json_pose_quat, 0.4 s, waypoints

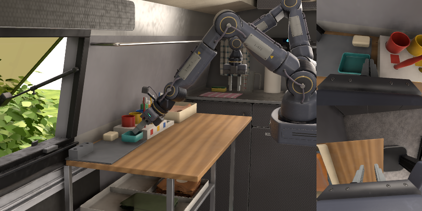R 392 -283 982, 0 0 -100, -100 0 0, 30. L 660 332 873, 70 1 -71, 2 -100 0, 2. Base. Camera 9 1850 1239, 34 -93 -16, -94 -35 0
{"right": {"position": [0.392, -0.283, 0.982], "rotation": [0.001, 0.708, -0.706, 0.000], "gripper": 0.030}, "left": {"position": [0.660, 0.332, 0.873], "rotation": [0.003, -0.925, -0.012, -0.381], "gripper": 0.002}, "base": [0.000, 0.000, 0.000]}

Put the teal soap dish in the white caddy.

{"right": {"position": [0.392, -0.284, 0.982]}, "left": {"position": [0.583, 0.320, 0.886], "gripper": 0.001}}
